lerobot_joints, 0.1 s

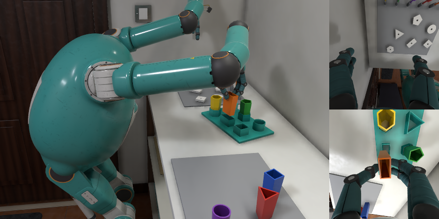R joints 117 55 -70 96 103 -98 50, 503 -98 991, 0 0 -100, 95 32 0, 21, tips 0 -18 145, 12 20 146, -12 20 146. L joints 132 12 83 86 -105 -115 14, 475 417 1109, 0 0 -100, 0 -100 0, 126, tips 0 75 145, 12 -74 147, -12 -74 147. Torso joints 405. Base. Camera 113 -1094 1434, 13 89 -44, 99 -14 1
{"right_j1.pos": 117.4, "right_j2.pos": 54.9, "right_j3.pos": -70.1, "right_j4.pos": 96.1, "right_j5.pos": 102.6, "right_j6.pos": -97.6, "right_j7.pos": 49.9, "right_grip.pos": 16, "right_thumb_x.pos": 0.0, "right_thumb_y.pos": -17.7, "right_thumb_z.pos": 145.0, "right_index_x.pos": 11.5, "right_index_y.pos": 19.9, "right_index_z.pos": 146.3, "right_middle_x.pos": -11.5, "right_middle_y.pos": 20.0, "right_middle_z.pos": 146.3, "left_j1.pos": 131.7, "left_j2.pos": 11.6, "left_j3.pos": 82.7, "left_j4.pos": 86.5, "left_j5.pos": -104.6, "left_j6.pos": -115.2, "left_j7.pos": 14.4, "left_grip.pos": 100, "left_thumb_x.pos": 0.0, "left_thumb_y.pos": 75.2, "left_thumb_z.pos": 145.4, "left_index_x.pos": 11.5, "left_index_y.pos": -74.1, "left_index_z.pos": 146.5, "left_middle_x.pos": -11.5, "left_middle_y.pos": -74.1, "left_middle_z.pos": 146.5, "t1.pos": 404.9, "forward.pos": 0.0, "left.pos": 0.0, "turn_left.pos": 0.0}

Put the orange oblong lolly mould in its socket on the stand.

{"right_j1.pos": 116.9, "right_j2.pos": 52.9, "right_j3.pos": -70.6, "right_j4.pos": 95.2, "right_j5.pos": 101.2, "right_j6.pos": -96.3, "right_j7.pos": 51.3, "right_grip.pos": 4, "right_thumb_x.pos": 0.0, "right_thumb_y.pos": -7.2, "right_thumb_z.pos": 140.9, "right_index_x.pos": 11.5, "right_index_y.pos": 11.0, "right_index_z.pos": 143.6, "right_middle_x.pos": -11.5, "right_middle_y.pos": 11.1, "right_middle_z.pos": 143.6, "left_j1.pos": 131.8, "left_j2.pos": 11.6, "left_j3.pos": 82.7, "left_j4.pos": 86.5, "left_j5.pos": -104.6, "left_j6.pos": -115.2, "left_j7.pos": 14.4, "left_grip.pos": 100, "left_thumb_x.pos": 0.0, "left_thumb_y.pos": 75.2, "left_thumb_z.pos": 145.4, "left_index_x.pos": 11.5, "left_index_y.pos": -74.1, "left_index_z.pos": 146.5, "left_middle_x.pos": -11.5, "left_middle_y.pos": -74.1, "left_middle_z.pos": 146.5, "t1.pos": 404.9, "forward.pos": 0.0, "left.pos": 0.0, "turn_left.pos": 0.0}
